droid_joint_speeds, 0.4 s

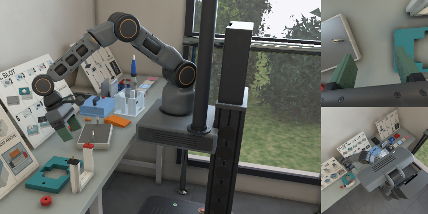R joints -45 46 82 15 76 30, 356 364 100, -45 -9 -89, -15 99 -3, 68. Torso joints 489. Base. Camera -199 1250 605, 24 -90 -37, -96 -27 4

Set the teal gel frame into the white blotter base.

[-0.08, 0.45, -0.63, 0.19, 0.12, 0.24, 0.28, 0.000, 0.000, 0.000, 0.000]
